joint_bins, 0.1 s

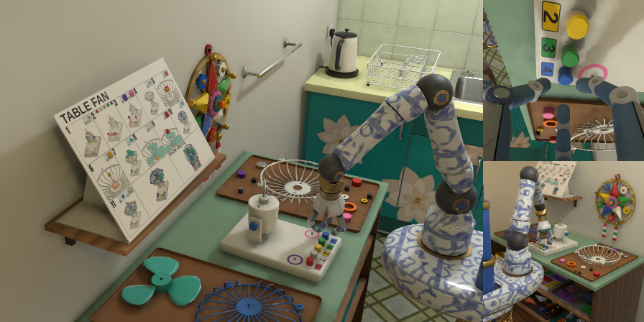R joints -21 16 12 119 -23 55 72, 392 127 78, 3 -29 -96, 91 -39 15, 37, tips 0 -26 147, 23 13 147, -23 13 147. Torso joints 446. Base. Camera 114 1444 1007, 35 -81 -47, -91 -41 2

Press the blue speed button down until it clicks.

128 127 128 128 128 129 128 66 128 128 128 128 128 128 128 128 128 128 128 128 128
